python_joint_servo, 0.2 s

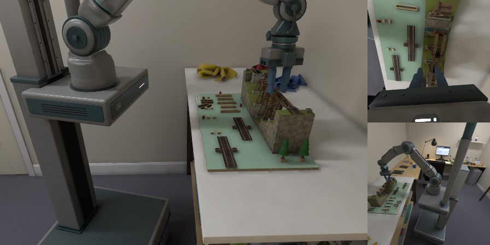R joints -1 42 4 84 -8 53 73, 651 28 165, 2 -6 -100, 90 44 -1, 31. Torso joints 555. Base. Camera 548 -745 440, -21 86 -47, 97 23 0
arm.servo_j([-0.023, 0.733, 0.072, 1.464, -0.132, 0.933, 1.266])
arm.gripper.move(0.031)
torso.move(0.555)
base.move(0.000, 0.000, 0.000)

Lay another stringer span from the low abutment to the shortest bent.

arm.servo_j([0.043, 0.691, 0.231, 1.589, -0.118, 0.925, 1.037])
